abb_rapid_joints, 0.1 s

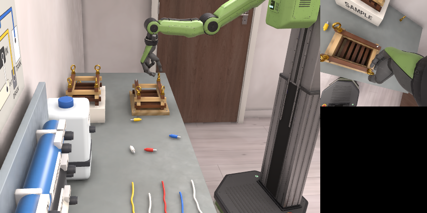R joints 51 3 44 -95 21, 612 -175 137, -55 21 -81, 74 -33 -59, 25, tips 15 27 125, 24 66 125, 7 66 126, -10 40 66. Torso joints 871. Base. Camera 1124 1484 784, -28 -86 -43, -96 29 5
MoveAbsJ [50.7,2.6,44.2,-94.7,20.8], vmax, fine, tool0;
g_MoveTo 24.6;
Set_thumb [14.6,26.7,124.6];
Set_index [23.8,66.4,125.5];
Set_middle [6.6,66.1,125.6];
Set_ring [-10.0,40.1,65.5];
Set_torso [870.6];
Set_base [0.0,0.0,0.0];

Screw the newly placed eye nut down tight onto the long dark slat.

MoveAbsJ [51.5,0.9,42.9,-92.7,-6.4], vmax, fine, tool0;
g_MoveTo 24.3;
Set_thumb [14.0,26.4,124.3];
Set_index [23.1,66.7,125.5];
Set_middle [6.2,66.4,125.6];
Set_ring [-10.0,40.1,65.6];
